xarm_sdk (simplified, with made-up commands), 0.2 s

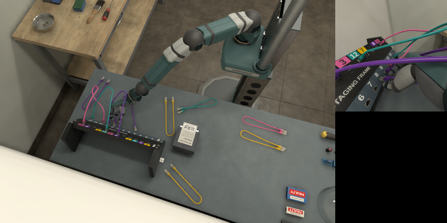R 613 625 910, 0 79 -62, 100 -1 0, 10, tips 15 29 124, 15 64 125, 6 44 73. Base. Camera 149 935 2090, 16 -34 -93, -95 -30 -5
arm.set_servo_cartesian([612.8, 624.7, 909.8, -180.0, -51.8, 89.7])
arm.set_gripper_position(86)
arm.move_thumb(15.2, 29.4, 124.2)
arm.move_index(15.3, 64.3, 124.9)
arm.move_middle(6.4, 43.9, 73.0)
base.move(0.0, 0.0, 0.0)

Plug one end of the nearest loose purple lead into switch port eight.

arm.set_servo_cartesian([613.6, 621.5, 909.1, -182.0, -55.0, 90.2])
arm.set_gripper_position(89)
arm.move_thumb(15.4, 29.2, 124.4)
arm.move_index(14.6, 66.2, 125.5)
arm.move_middle(6.4, 44.0, 75.4)
